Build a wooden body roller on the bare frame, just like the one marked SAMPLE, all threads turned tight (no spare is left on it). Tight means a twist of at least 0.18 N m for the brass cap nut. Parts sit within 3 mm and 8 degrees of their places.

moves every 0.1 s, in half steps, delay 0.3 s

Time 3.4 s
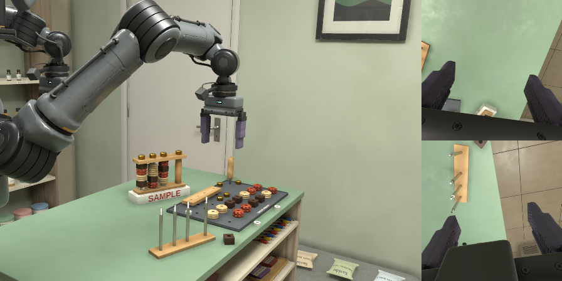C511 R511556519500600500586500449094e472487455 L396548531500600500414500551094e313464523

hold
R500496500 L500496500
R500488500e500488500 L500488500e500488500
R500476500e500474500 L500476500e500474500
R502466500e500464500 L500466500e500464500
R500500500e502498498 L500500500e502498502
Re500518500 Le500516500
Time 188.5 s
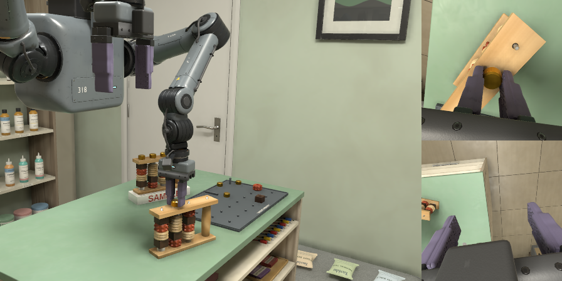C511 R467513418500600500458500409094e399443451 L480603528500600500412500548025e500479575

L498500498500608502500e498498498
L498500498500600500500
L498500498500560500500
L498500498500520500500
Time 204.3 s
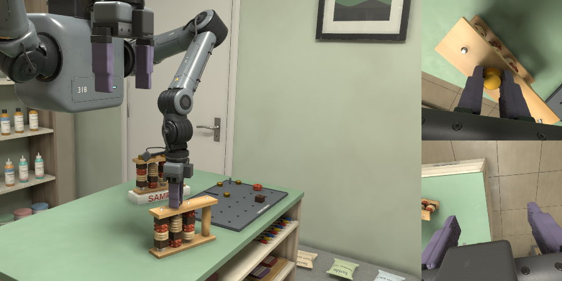C511 R467513418500600500458500409094e399443451 L480604528500600500530500595025e498477573

hold
hold
L500500500500500500510
L500500500500500500508
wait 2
L500500500500492500500
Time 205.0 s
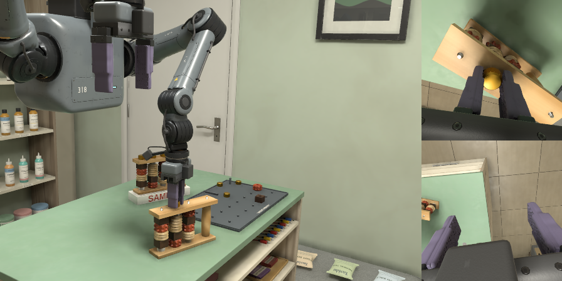C511 R467513418500600500458500409094e399443451 L480604528500600500539500592025e497476573

L500500500500456500500
L500500500500418500500
L500500500500402500500
L500500500500398500500
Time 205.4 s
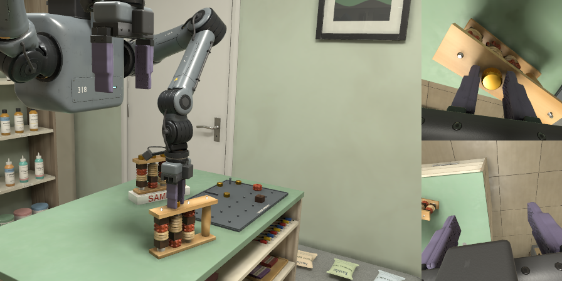C511 R467513418500600500458500409094e399443451 L480604528500600500536500593032e497476573

L500500500500398500500
L500500500500400500500
L500500500500400500500
L500500500500398500500
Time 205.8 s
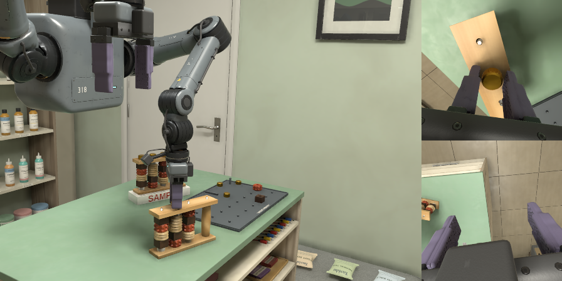C511 R467513418500600500458500409094e399443451 L480604528500600500468500595033e502482577

L500500500500398500500e509526509
L500500500500398498500
L500500498500398500500
L500500500500398500500
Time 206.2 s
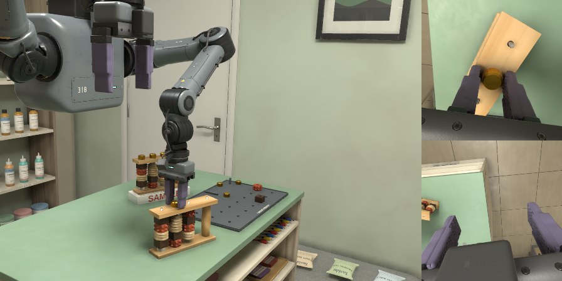C511 R467513418500600500458500409094e399443451 L480604528500600500415500553033e506490581

L500500500500398500500
L498500500500400500500
L500500500500400500500e505522509
L500500500500398500500
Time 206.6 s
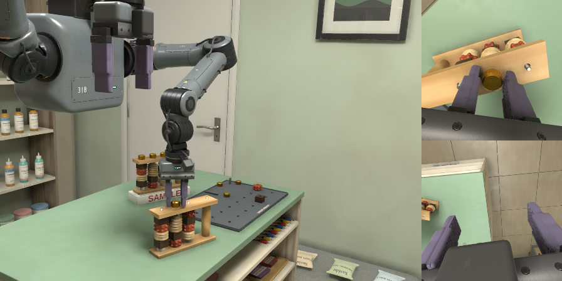C511 R467513418500600500458500409094e399443451 L480604528500600500405500468033e508496584

L500502500500398500500
L500502500502398500500
L500500500500398500500e501518504
L500500498500400500500e500494500
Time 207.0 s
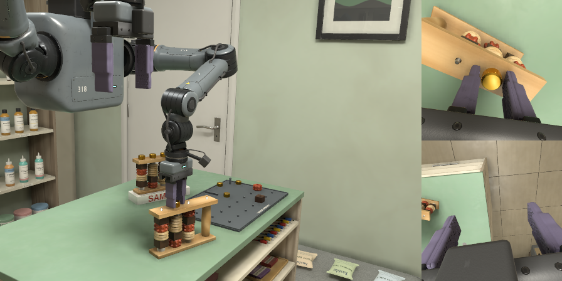C511 R467512418500600500458500409094e399443451 L480604528500600499456499410033e510502587

L500500500500400500500
L500498500500398500500e499498494
L498500502500398500500e500496500
L500500500500398500500e500504500
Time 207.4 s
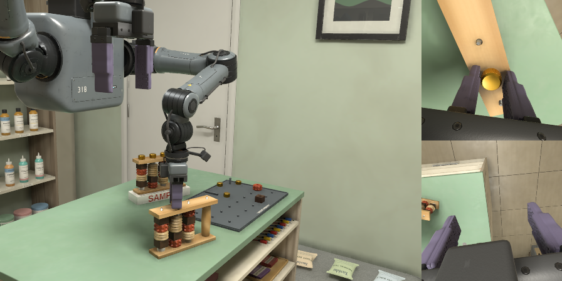C511 R467513418500600500458500409094e399443451 L480604528500600500532500405033e510505588

L500502500502398500500e499500496
L500500500500398500500e500500500
L500498500500398500500e500494500
L502500500500406500500e500496500
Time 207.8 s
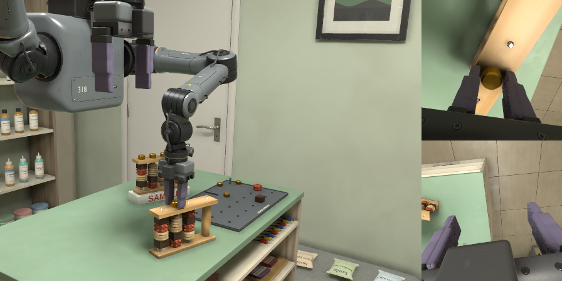C511 R467512418500600500458500409094e399443451 L480604528500600499585499447033e510506588

L500502500500442500500
hold
L500498500500498500500
L502498498500500500467
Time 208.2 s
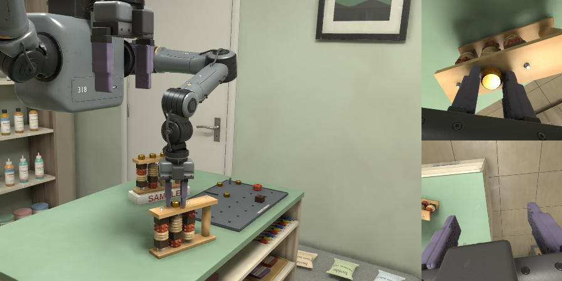C511 R467513418500600500458500409094e399443451 L480604528500600500595500530033e510505587

L500500500
hold
hold
hold
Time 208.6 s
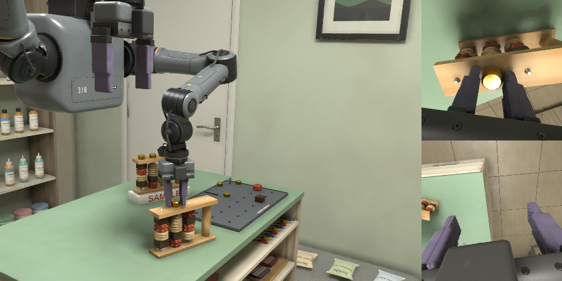C511 R467513418500600500458500409094e399443451 L480604528500600500592500538033e510506588

hold
L500500500500504500500
L500502500500516500500
L500502500500536500500
